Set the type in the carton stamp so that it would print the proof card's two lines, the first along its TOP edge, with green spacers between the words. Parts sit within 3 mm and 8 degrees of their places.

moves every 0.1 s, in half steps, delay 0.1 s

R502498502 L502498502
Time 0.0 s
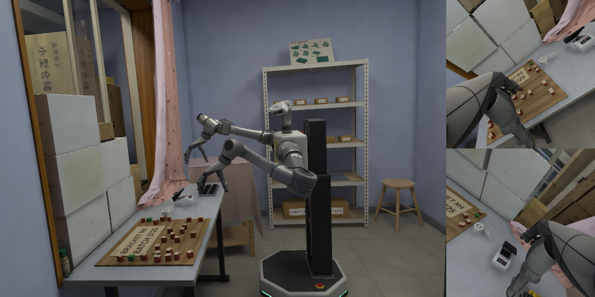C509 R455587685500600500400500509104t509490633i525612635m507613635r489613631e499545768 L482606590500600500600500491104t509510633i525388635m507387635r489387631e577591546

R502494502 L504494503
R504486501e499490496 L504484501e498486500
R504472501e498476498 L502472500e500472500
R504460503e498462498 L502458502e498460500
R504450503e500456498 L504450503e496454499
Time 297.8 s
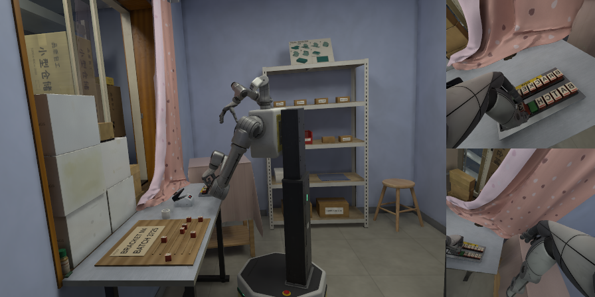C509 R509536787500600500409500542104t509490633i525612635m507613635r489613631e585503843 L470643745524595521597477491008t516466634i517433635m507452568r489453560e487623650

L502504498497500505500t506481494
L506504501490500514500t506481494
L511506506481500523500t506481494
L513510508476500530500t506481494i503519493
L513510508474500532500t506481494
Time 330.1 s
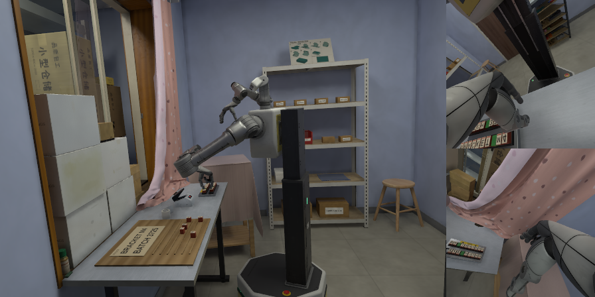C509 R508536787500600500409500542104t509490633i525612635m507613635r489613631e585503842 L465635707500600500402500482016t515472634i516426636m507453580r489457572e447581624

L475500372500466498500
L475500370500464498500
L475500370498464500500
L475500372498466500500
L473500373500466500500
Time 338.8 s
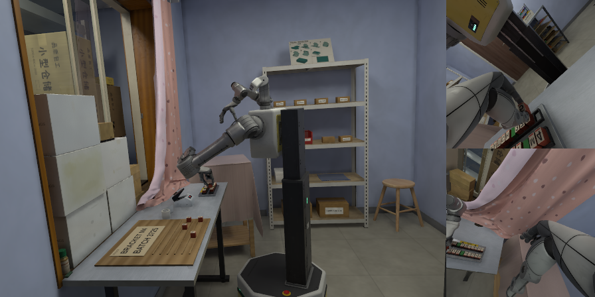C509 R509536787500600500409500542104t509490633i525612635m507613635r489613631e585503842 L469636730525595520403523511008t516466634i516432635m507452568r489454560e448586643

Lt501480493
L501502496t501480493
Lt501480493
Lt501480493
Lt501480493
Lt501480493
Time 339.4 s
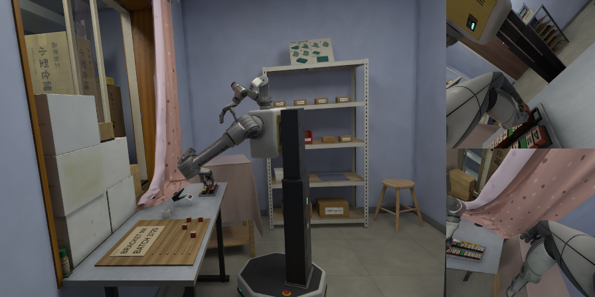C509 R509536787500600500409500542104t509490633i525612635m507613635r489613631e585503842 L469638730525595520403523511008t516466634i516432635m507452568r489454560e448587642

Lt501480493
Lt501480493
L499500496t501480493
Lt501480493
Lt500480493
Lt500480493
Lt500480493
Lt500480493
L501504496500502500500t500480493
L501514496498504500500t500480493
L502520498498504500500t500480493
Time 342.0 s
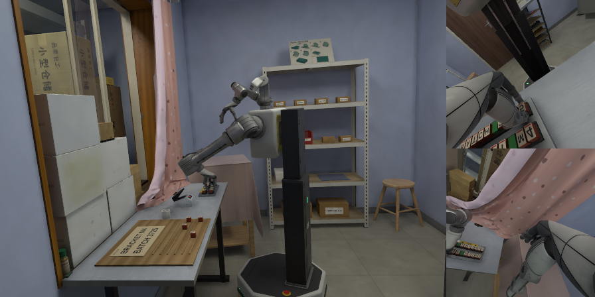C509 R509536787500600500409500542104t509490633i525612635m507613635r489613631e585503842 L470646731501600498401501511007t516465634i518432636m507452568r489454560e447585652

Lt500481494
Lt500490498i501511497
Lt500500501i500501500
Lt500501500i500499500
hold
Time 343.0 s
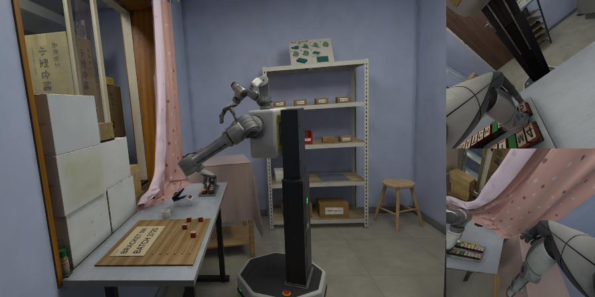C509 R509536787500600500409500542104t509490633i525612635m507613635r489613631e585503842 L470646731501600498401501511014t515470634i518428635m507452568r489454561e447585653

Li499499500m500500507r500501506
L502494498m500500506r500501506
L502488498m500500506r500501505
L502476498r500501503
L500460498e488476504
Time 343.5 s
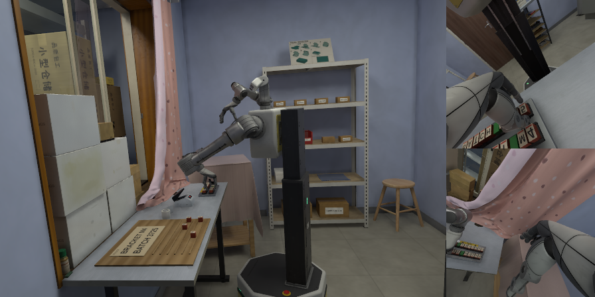C509 R509536787500600500409500542104t509490633i525612635m507613635r489613631e585503842 L470644731501600498401501511017t515473634i517426635m507453579r489456570e447585652

L499444506e483466511
L498432516
L496426531
L495422545
L494422553
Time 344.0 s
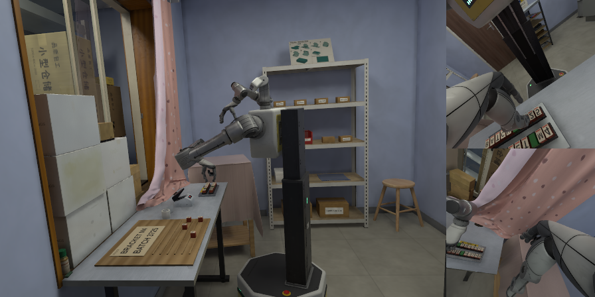C509 R509536787500600500409500542104t509490633i525612635m507613635r489613631e585503842 L469628736501600498401501511017t515473634i517426635m507453580r489457571e443577656

L494424557
L492432558502500502500
L492442558
L492458558
L494474557
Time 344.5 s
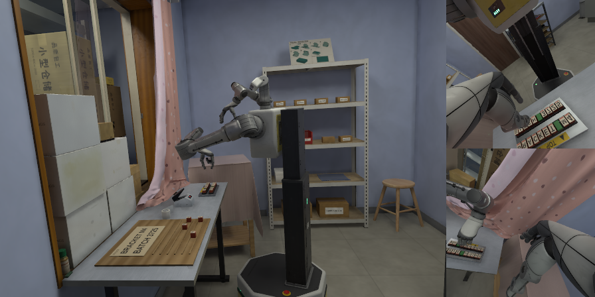C509 R509536787500600500409500542104t509490633i525612635m507613635r489613631e585503842 L466610752500600499401500511018t515473634i517426635m507453580r489457571e442566672

L494488555502500500500
L493496552
L496500539502500502500
L498500527
L498502512
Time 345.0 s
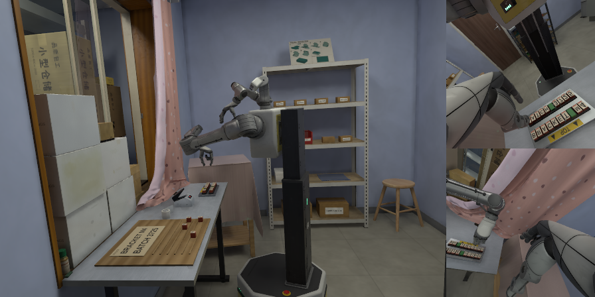C509 R509536787500600500409500542104t509490633i525612635m507613635r489613631e584503842 L465608766500600499401501511018t515473634i517426635m507453580r489457571e447561687

L499500504
hold
L502498498
hold
hold
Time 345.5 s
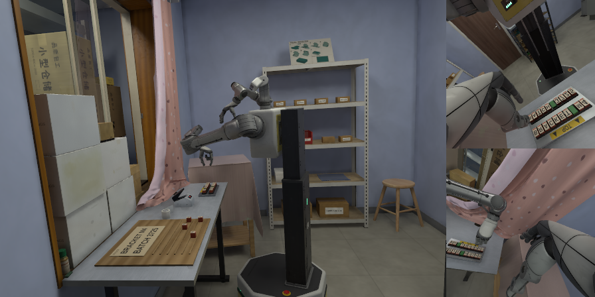C509 R509536787500600500409500542104t509490633i525612635m507613635r489613631e584503842 L464608768500600500401500511018t515473634i517426635m507453580r489457571e448561689

hold
hold
hold
hold
hold
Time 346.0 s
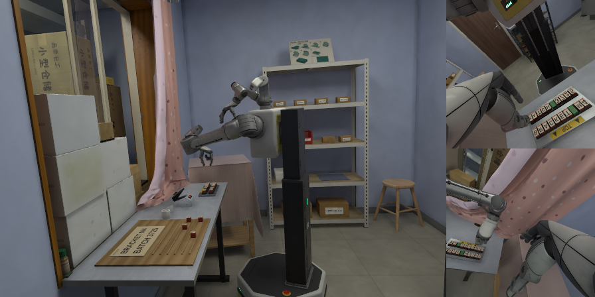C509 R509536787500600500409500542104t509490633i525612635m507613635r489613631e585503842 L464608768500600500401500511018t515473634i517426635m507453580r489457571e448561689

done
